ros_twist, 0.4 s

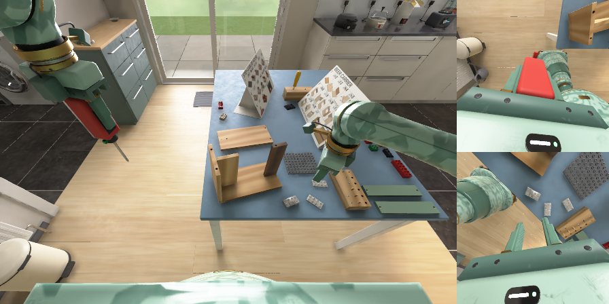R 400 -281 262, 0 -1 -100, 86 -51 0, 37. L 401 282 467, 1 2 -100, -24 -97 -2, 42. Base. Head 0 50. Camera 109 0 709, 64 0 -77, 0 -100 0

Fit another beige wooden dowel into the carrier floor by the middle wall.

right_twist: {linear: {x: 0.002, y: -0.025, z: -0.012}, angular: {x: 0.00, y: 0.00, z: -0.07}}
right_gripper: {position: 0.022}
left_twist: {linear: {x: 0.000, y: 0.000, z: 0.001}, angular: {x: 0.00, y: 0.00, z: 0.00}}
left_gripper: {position: 0.032}
cmd_vel: {linear: {x: 0.000, y: 0.000}, angular: {z: 0.000}}
head: {pan: 0.00, tilt: 0.00}
